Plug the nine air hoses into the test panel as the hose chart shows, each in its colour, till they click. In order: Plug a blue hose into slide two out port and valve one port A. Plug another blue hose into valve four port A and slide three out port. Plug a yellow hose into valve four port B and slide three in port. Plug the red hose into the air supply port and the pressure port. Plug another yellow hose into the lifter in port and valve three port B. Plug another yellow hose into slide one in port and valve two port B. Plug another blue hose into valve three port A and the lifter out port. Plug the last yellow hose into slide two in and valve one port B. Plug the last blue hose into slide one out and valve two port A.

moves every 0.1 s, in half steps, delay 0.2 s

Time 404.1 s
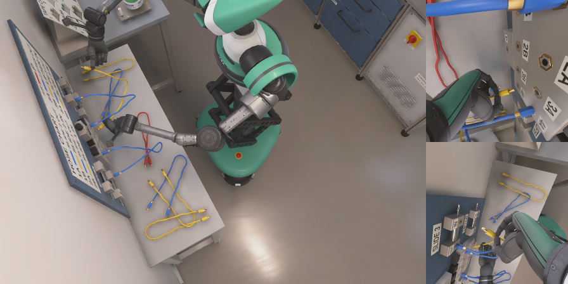C568 R373785440493551414473582551000t516539607i519555609m507546563r489543555l478542551e433752536 L376824400417523551481403513000t518464606i520447608m507454562r490456556l477458551e493778363

L493502503506492489500
L496500502504496494500
hold
hold
Lt501486492i502513491l501500500
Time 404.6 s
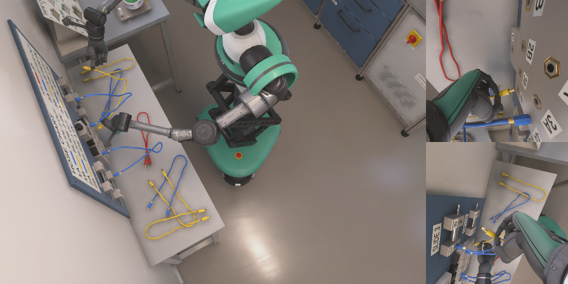C568 R373785440493551414473582551000t516539607i519555609m507546563r489543555l478542551e433752536 L375825400417528548472404507000t518464606i520447608m507454562r490456556l477458551e490777367

Lt502484491i503515490
Lt502482489i503517488
Lt503480487i504519486
Lt503478486i505520484
Lt502482489i504517488r500500499
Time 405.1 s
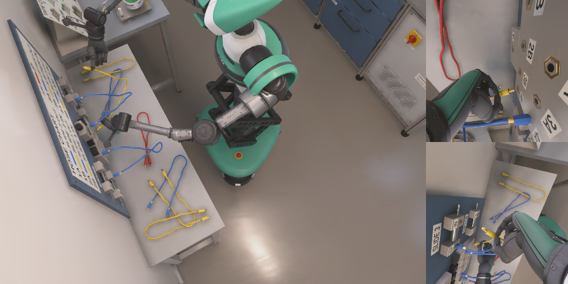C568 R373785440493551414473582551000t516539607i519555609m507546563r489543555l478542551e433752536 L375825400417527548472404507000t518463606i519447608m507454562r490456556l478458551e490777367

Lt502487493i503513492m500500499l500499499
Lt501489494i502511493
L500500500t502487493i503513492
Lt502484491i503515490m500500501l501500501
Lt502482489i503517488l501501501
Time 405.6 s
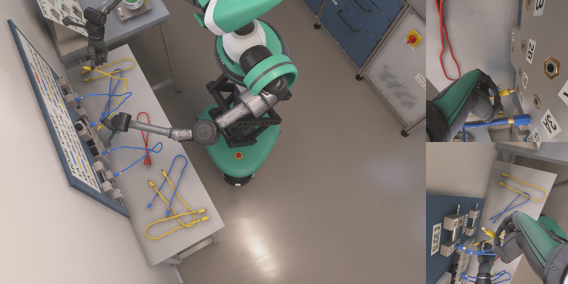C568 R373785440493551414473582551000t516539607i519555609m507546563r489543555l478542551e433752536 L375825400417527548472404507000t518463606i519447608m507454562r490456555l478457550e490777367

Lt502480487i504519486
Lt503478486i505520484
Lt503477485i505521483
Lt503478486i505521484
Lt502482489i504517488m500500499
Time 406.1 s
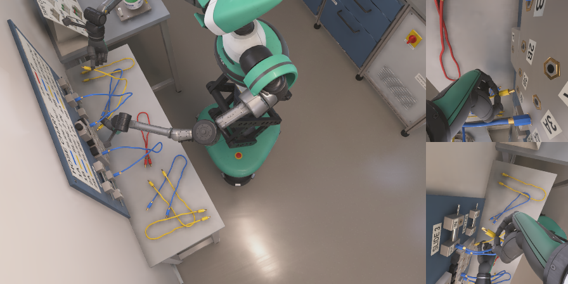C568 R373785440493551414473582551000t516539607i519555609m507546563r489543555l478542551e433752536 L375825400417527548472404507000t518463606i519447608m507454563r490456555l478458551e490777367

Lt502487492i503513491r500500499l500499499
Lt501489494i502511493
hold
Lt501488493i502512492m500500501r500500501l500500501
Lt501485491i502514490
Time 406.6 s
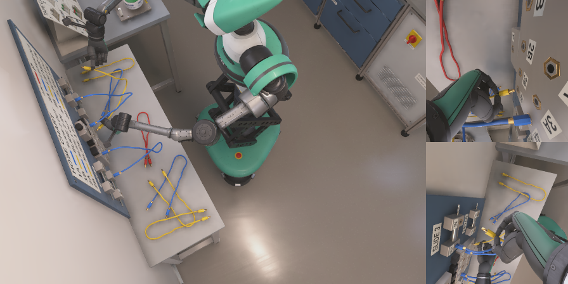C568 R373785440493551414473582551000t516539607i519555609m507546563r489543555l478542551e433752536 L375825400417527548472404507000t518463606i520447608m507454562r490456555l478457550e490777367

Lt502483490i503516488l501501501
Lt502482489i503517488
Lt502486492i503514491m500500499r500500499
Lt501489494i502511493
hold
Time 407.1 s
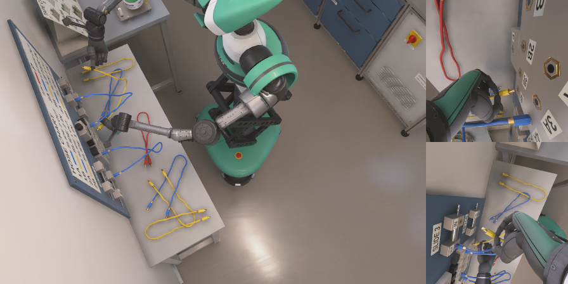C568 R373785440493551414473582551000t516539607i519555609m507546563r489543555l478542551e433752536 L375825400417527548472404507000t518463606i519447608m507454562r490457556l478458551e490777367

Lm500500501
Lt501486492i502513491
Lt502484490i503515489
Lt502482489i503517487
hold
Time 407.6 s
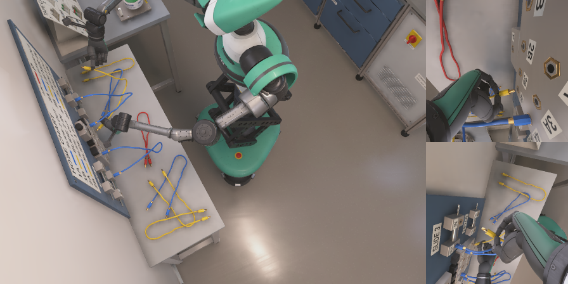C568 R373785440493551414473582551000t516539607i519555609m507546563r489543555l478542551e433752536 L375825400417527548472404507000t518463606i519447608m507454563r490457555l478458551e490777367

Lt502486492i503513491m500500499
Lt501489494i502511493
hold
hold
Lt501487492i502513491m500500501
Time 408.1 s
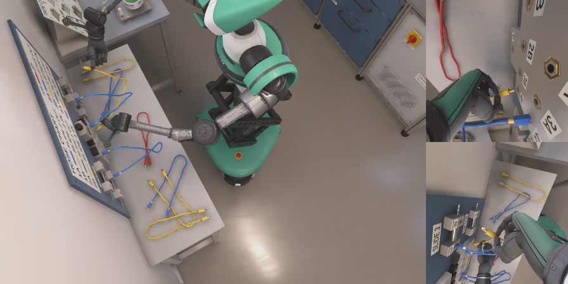C568 R373785440493551414473582551000t516539607i519555609m507546563r489543555l478542551e433752536 L375825400417527548472404507000t518463606i520447608m507454562r490457555l478458551e490777367

Lt501486492i502514491
Lt501489494i502511493
Lt501488494i502512493
hold
Li502511493
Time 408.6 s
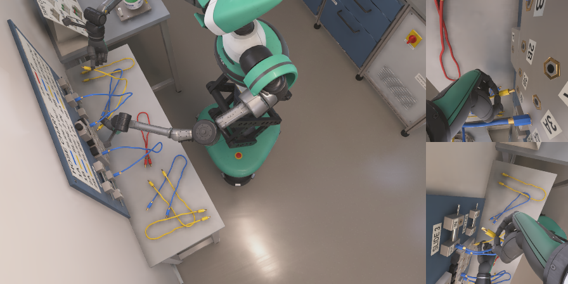C568 R373785440493551414473582551000t516539607i519555609m507546563r489543555l478542551e433752536 L375825400417527548472404507000t518464606i519447608m507454563r490457555l478458551e490777367

Li502512492
hold
hold
Lt501486492i502514491
Lt501487493i502512492
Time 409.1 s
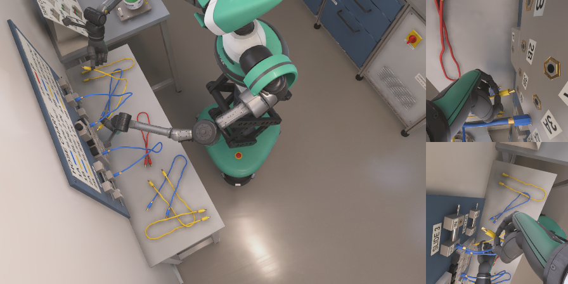C568 R373785440493551414473582551000t516539607i519555609m507546563r489543555l478542551e433752536 L375825400417527548472404507000t518464607i520447609m507454563r490457555l478458551e490777367

Lt501488494i502511493
hold
Lt502487493i503512492
Lt501488494i502511493
hold
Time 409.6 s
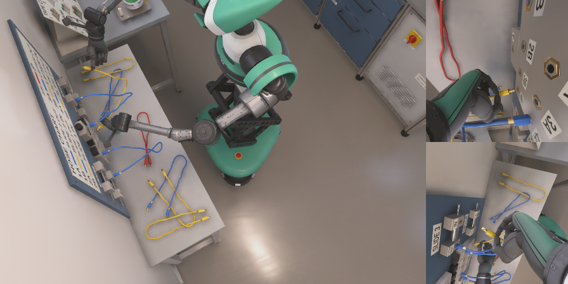C568 R373785440493551414473582551000t516539607i519555609m507546563r489543555l478542551e433752536 L375825400417527548472404507000t518464607i519447608m507454563r490457555l478458551e490777367

hold
Lt502487493i502513492
L500498500499500498500t501488493i501512492
L496498500500498496500
L493498499502496495500t501487493
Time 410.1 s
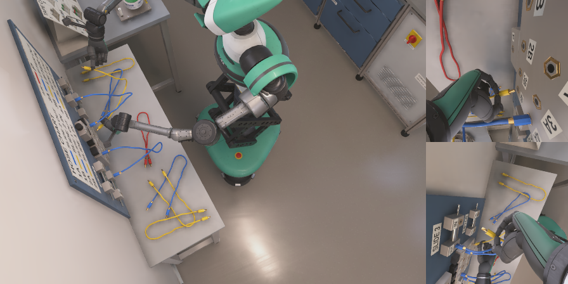C568 R373785440493551414473582551000t516539607i519555609m507546563r489543555l478542551e433752536 L375825400417528548472404507000t518464607i519447609m507454563r490457555l478458551e490777367

L490500496502498495500
L490500496t502485491i503514490
L490500496t502483489i503516488
L492498497t503481488i504518487
L498496494t503479486i505520485
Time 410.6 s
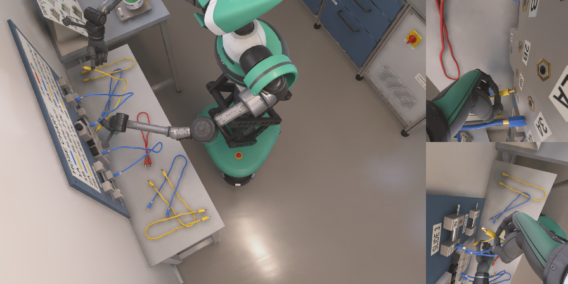C568 R373785440493551414473582551000t516539607i519555609m507546563r489543555l478542551e433752536 L373825399417530547469405505000t518463606i519447608m507454563r490457555l478458551e488776371

L504494490t503477485i505521483
L508494484
L508494482
L507492480
L507490475
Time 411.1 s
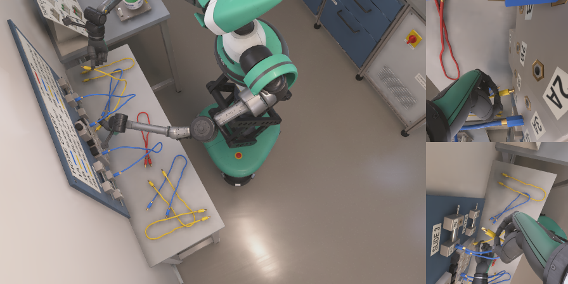C568 R373785441493551414473582551000t516539607i519555609m507546563r489543555l478542551e433752536 L373825399417530548469405505000t517462606i519447608m507454563r490457555l478458551e489776369

L506492474
L505492474
L499496481
L494498485
L487500490
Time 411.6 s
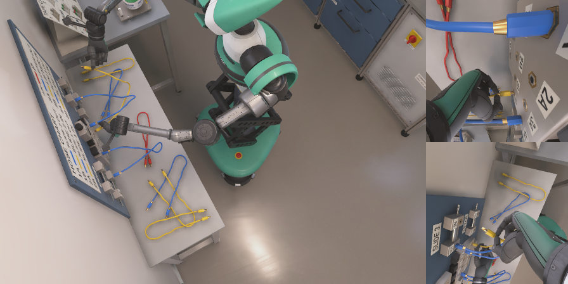C568 R374785441493551414473582551000t516539607i519555609m507546563r489543555l478542551e433752536 L375823395417530547469405505000t517462606i519447608m507454563r490457555l478458551e490776366

L481498486
L477498481
L476498478
L478496479
hold
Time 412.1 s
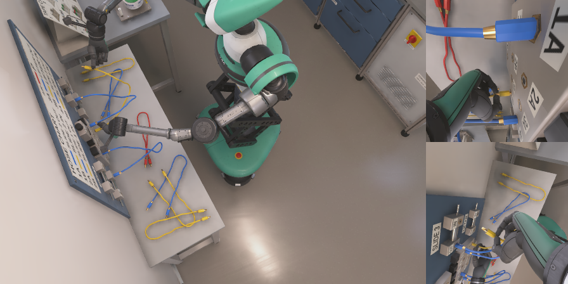C568 R374785441493551414473582551000t516539607i519555609m507546563r489543555l478542551e433752536 L373823394417530548469405505000t516461605i519446608m507454563r490457555l478458551e488775369

L486494482
hold
hold
hold
hold
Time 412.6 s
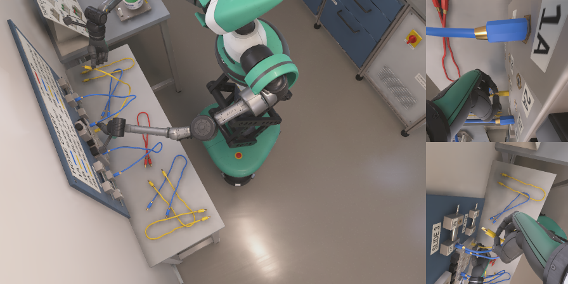C568 R374785441493551414473582551000t516539607i519555609m507546563r489543555l478542551e433752536 L373823394417530548468405505000t515461605i519446607m507454563r490457555l478458551e488775370

L492496486
L500496489
L506496493
L511496495
L510496498
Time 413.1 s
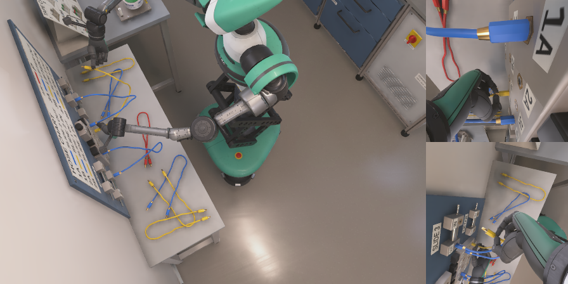C568 R373785441493551414473582551000t516539607i519555609m507546563r489543555l478542551e433752536 L373823394417530547469405505000t516461605i519446608m507454563r490457555l478458551e489775367

hold
hold
Li505521484
Li505521484
hold
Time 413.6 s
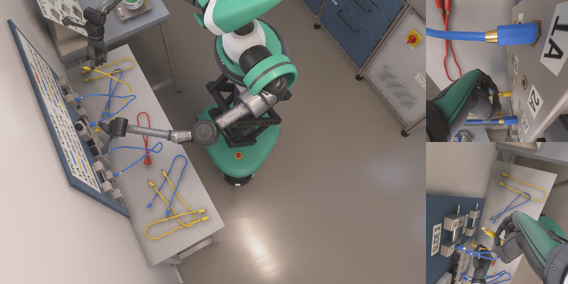C568 R373785440493551414473582551000t516539607i519555609m507546563r489543555l478542551e433752536 L375823394417530547469405505000t515460605i519448607m507454563r490457555l478458551e490775366

hold
Lt506480485
Li505521483
L504496500
L506496500t506480486
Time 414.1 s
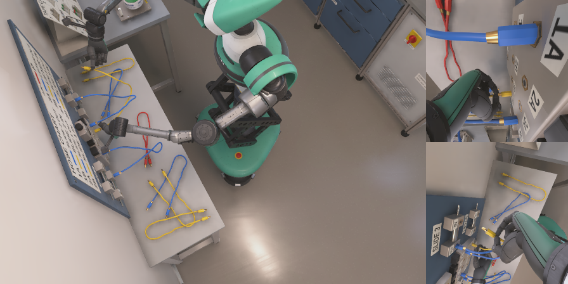C568 R373785440493551414473582551000t516539607i519555609m507546563r489543555l478542551e433752536 L375823394417530547469405505000t515460606i519449608m507454563r490457555l478458551e490775366

hold
hold
Li505521483
Lt506479485
hold
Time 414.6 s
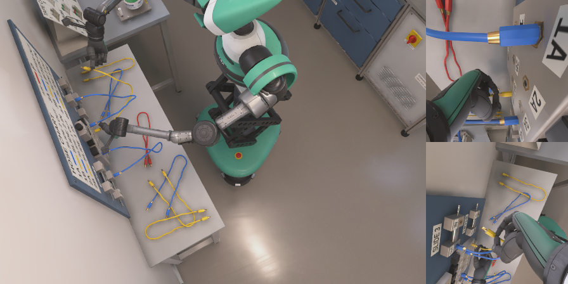C568 R373786440493551414473582551000t517539607i519555609m507546563r489543555l478542551e433752536 L375823394417530547469405505000t515460606i519449608m507454563r490457555l478458551e490776366

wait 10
R504502498500498500500
R502520488500486496500 L502498499t505482487i504518485m500501501r500501501l500500501
R499538477503474492500 L499498498t504494495i502505494m500500502r500501502l500500503
R477538466503474492500 L500500500499500498500t503507500i499491499m500503507r500502505l501502507
R454526461502482495500 L502498499t502511502i498487500m499500508r500502508l501502505
R444512463501490497500 L504498500t502512502i495486500r500502508l500501503
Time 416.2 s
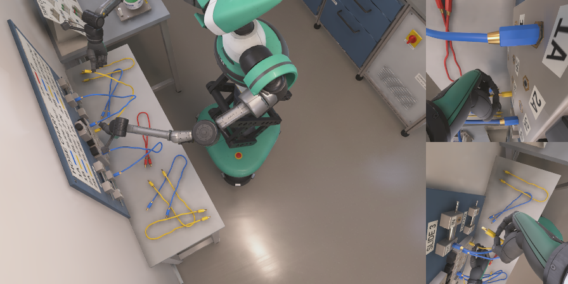C568 R373791437505552415470582549000t517539607i519555609m507546563r489543555l478542551e430753531 L375823394417530548469405505000t516460606i522448608m507455564r490458557l478459552e490775366

R450502469t503514491i503486490 L512498502t500507500i497492500m500500505l500500502
R472498484t503516490i503484489 L534490510t500502499i499498500
Rt504518488i504482487 L564480515t500499499m500500502
R500496500t503518488 L598470527i500502500m500500501l501500501
Rt502513492i502486491m500500499 L616466534499504498500t499498500i500502500l501501501
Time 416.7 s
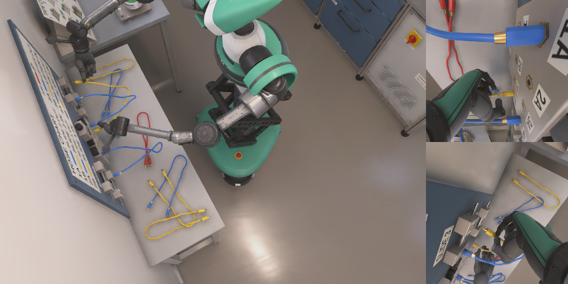C568 R363793430512553416469582547000t517539607i519555609m507546563r489543555l478542551e426754519 L379822395417531547468405506011t518472606i517434607m506457574r490460566l478460558e495776359

Rt502512493i502488492 L621474541496518491500t500498500
L613484542491534482500t500492497i501508497m500500498r500499498l500500499
L592496540486548476500t500498500i500501500m499500500r500499500l500500501
L573504535480556473500t501495498i501506498m500500499r500500499l500500499
L561508533477558475500t500503502i500499502m500500501r500500501l500500501
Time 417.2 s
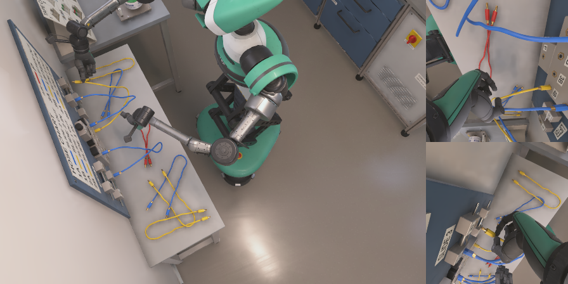C568 R363793430511553416469582547000t517539607i521555609m507546562r489543555l478542551e426754519 L409816405431541559462409518002t518466605i518440606m506457573r490459565l479461558e508772346

L559508532474558478500t500499500i500503500
L559508532471558482500t499503501i499498501r500500501
L556508531469558487500t500501501e469470519
L556510531468558491500t500502501
L551510529467558494500
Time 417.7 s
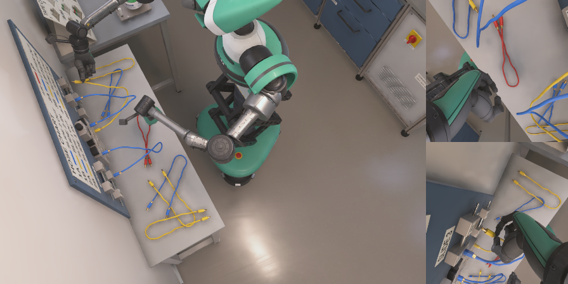C568 R363793430511553416469582547000t517539607i521555609m507546562r489543555l478542551e426754519 L424819412468563571463423552003t517467606i518440607m506457574r490460566l478461559e502767349

L540512523467556498500
L526512515467556505500
L511514506469556508500
L500514500470556512500
L490518496472556516500
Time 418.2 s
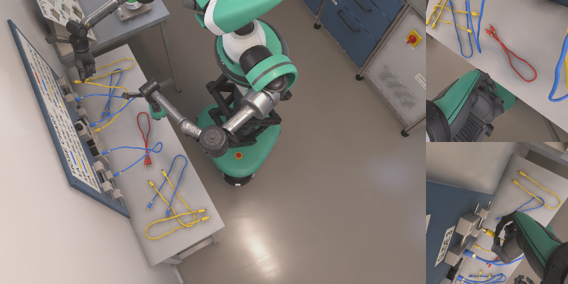C568 R363793430511553416469582547000t517539607i521555609m507546562r489543555l478542551e426754519 L435823417501582557497443582005t518468606i518439608m506457574r490460566l478461559e496761354

L482518492474556521500
L478518489478556524500
L475518487480556525500
L475518487485556526500
L475518487488556529500
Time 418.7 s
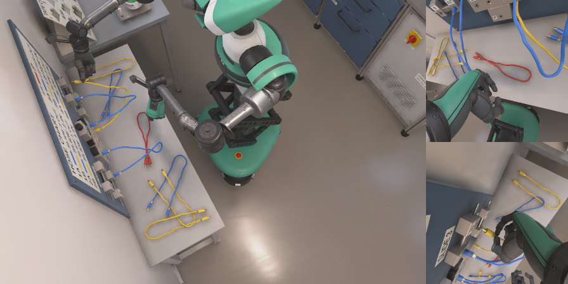C568 R363793430511553416469582547000t517539607i521555609m507546562r489543555l478542551e426754519 L432828415509594534546466582005t518468606i518439608m506457574r490460566l478461559e495758355

L475516487491556530500
L475520487493556531500
L474528489498556531500
L476542495501552528500
L482556503502536521500
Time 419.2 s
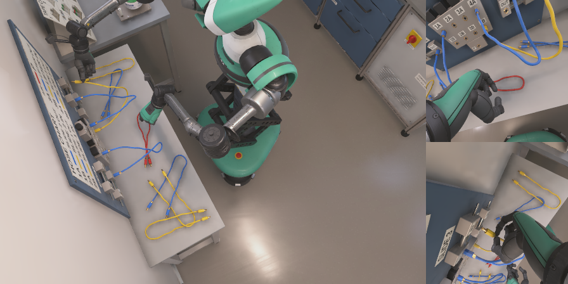C568 R363793430511553416469582547000t517539607i521555609m507546562r489543555l478542551e426754519 L425833411499597522586489551005t518468606i518439608m506457574r490460566l478461559e500759349

L489562509503518512500
L495544509
hold
hold
hold
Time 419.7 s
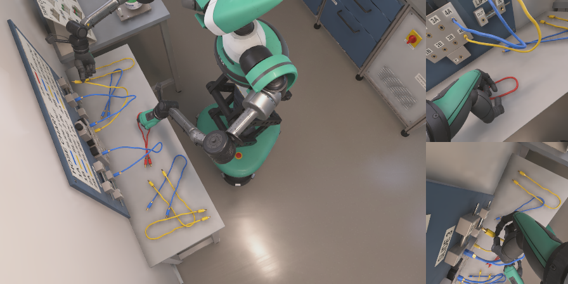C568 R363793430511553416469582547000t517539607i521555609m507546562r489543555l478542551e426754519 L421845412493597524595500530005t518468606i518439608m506457574r490460566l478461559e502766349

hold
R496500495503508497500
R494500490505514491500
R495500487504516490500
R495500489505514491500
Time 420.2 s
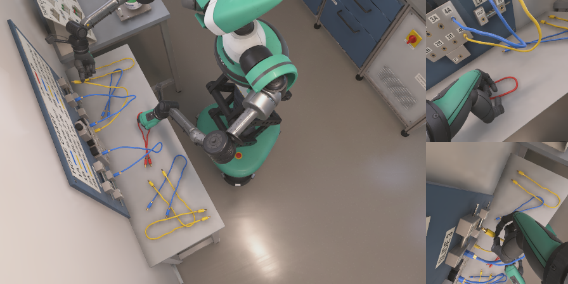C568 R362793429508554416473582550000t517539607i521555609m507546562r489543555l478542551e425754517 L421845412493597524595500530005t518468606i518439608m506457574r490460566l478461559e502766349

R492500490
R488500492
R489500494
R490500498
R494496502
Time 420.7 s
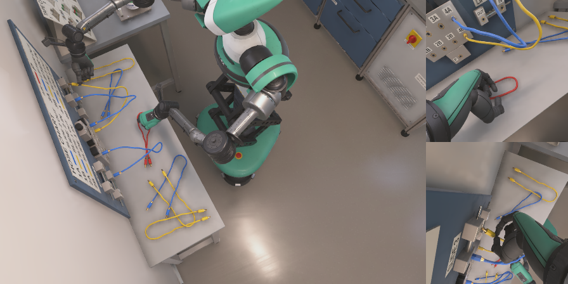C568 R359793427505555417479582553000t517539607i521555609m507546562r489543555l478542551e424753511 L421845412493597524595500530005t518468606i518439608m506457574r490460566l478461559e502766349

R495492509t502513492i501487491m500500501
R494488511t503515490i501485489 L500500500
R492490512t503518488i502483487
R489490511t504520487i504481486
R489490511t505522485i505479484
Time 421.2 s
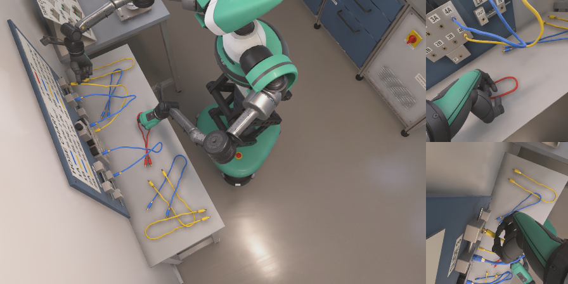C568 R359792429505556417479582554000t516539607i519555609m507546563r489543555l478542551e425753512 L422845412493597524595500530005t518468606i518439608m506457574r490460566l478461559e502766349

R487488512t505524482i505478482
R487490512
R488492507
R488494503
R485496495
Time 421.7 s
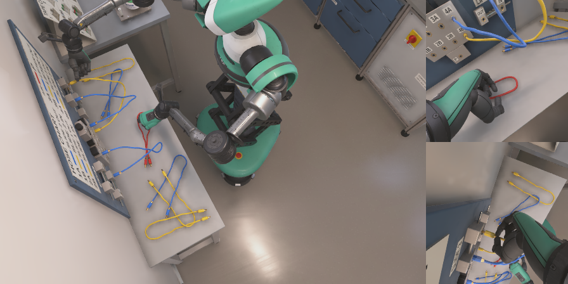C568 R357790431506556417479582554000t515539607i519555609m507546563r489543555l478542551e425752512 L422844412493597524595500530005t518468606i518439608m506457574r490460566l478461559e502766349

R484498492
R478496489498502501500
R473496487
R475494487
R481494491
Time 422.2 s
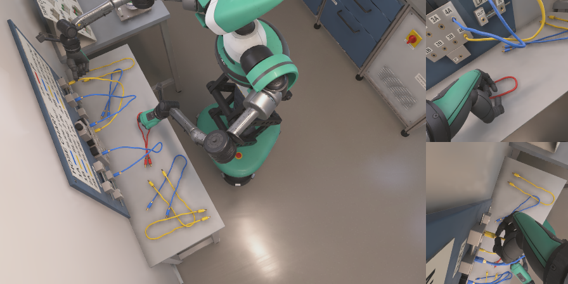C568 R355790430506556417480582554000t514539607i518555609m507546563r489543555l478542551e424752508 L422844413492597524595500530005t518468606i518439608m506457574r490460566l478461559e502766349

hold
hold
hold
hold
R490494496
R498494501
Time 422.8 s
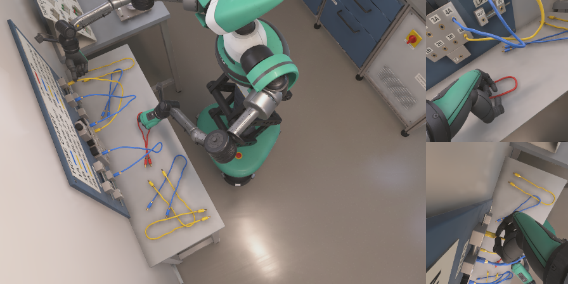C568 R355790429506556417480582554000t514540607i518556609m507546563r489543555l478542551e424752507 L422844413492597524595500530005t518468606i518439608m506457574r490460566l478461559e502766349

R504494505
R511494506
R511494506
hold
hold
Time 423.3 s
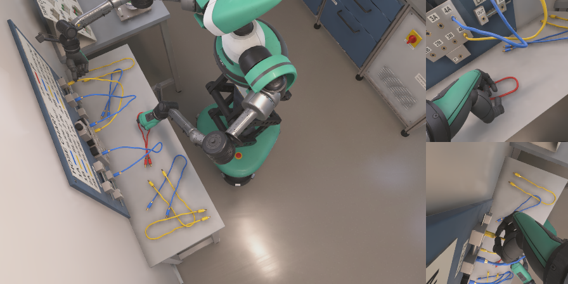C568 R356790430505555417480582553000t514540607i518555609m507546563r489543555l478542551e424752511 L421845412493597524595499531005t518468606i518439608m506457574r490460566l478461559e502766349

hold
hold
hold
hold
L492518508501508502500
L484538513501512502500
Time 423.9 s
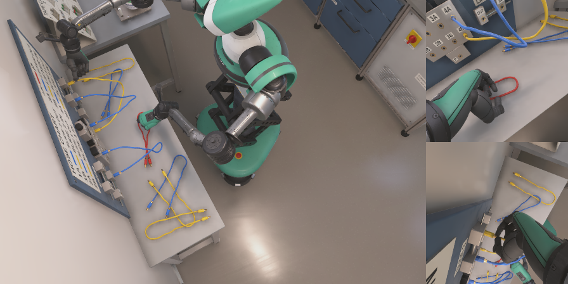C568 R356790430505555417480582553000t514540607i519555609m507546563r489543555l478542551e424752511 L421845412493597524595499531005t518468606i518439608m506457574r490460566l478461559e502766349

L487548512501510502500
L496538506
R507494506 L503522501
hold
hold
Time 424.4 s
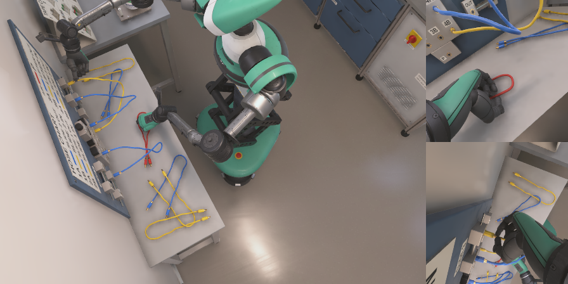C568 R356790430505555417480582553000t514540607i519555609m507546563r489543555l478542551e424752511 L418854414493596525597500525005t518467606i518439607m506457574r490460566l478461559e500771352

Li500499501
hold
Lt500496501i501504501
hold
Li500505500
Lt499498500i500505500
Li500505500
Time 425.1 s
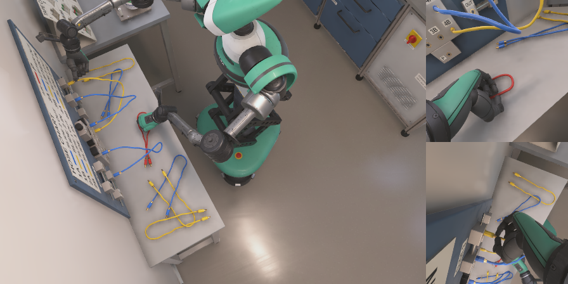C568 R356790430505555417480582553000t514540607i519555609m507546563r489543555l478542551e424752511 L418853414493596525597500525000t518464606i519443608m506457574r490460566l478461559e500771352

Lt499499500i500505500
L504502500t500498500
Lt500497500i501505499
Lt500496500i501505499
Lt499500499i500501499
Lt500491495i501509494m500500499r500500498l500500499
